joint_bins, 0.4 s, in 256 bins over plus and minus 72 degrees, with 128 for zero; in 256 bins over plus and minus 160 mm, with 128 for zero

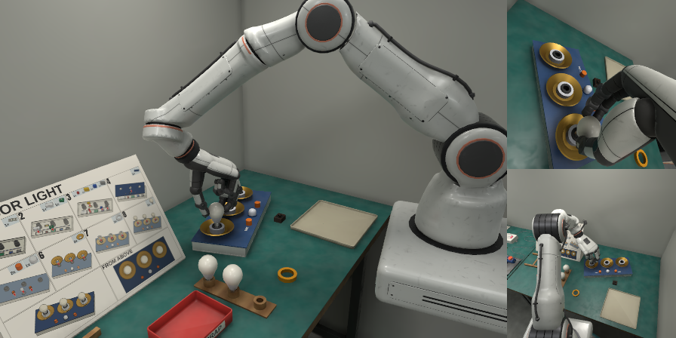R joints -10 45 82 -57 95 113, 636 -22 109, 1 -1 -100, -50 -87 0, 35, tips 21 37 176, 33 91 178, 8 94 178, -14 61 80, -31 60 72. Torso joints 576. Base. Camera 151 775 594, 39 -84 -37, -91 -41 -1

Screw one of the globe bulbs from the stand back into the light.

140 146 95 142 171 154 37 128 128 128 128 127 127 128 127 127 128 128 128 128 128 128 128 128 128 128
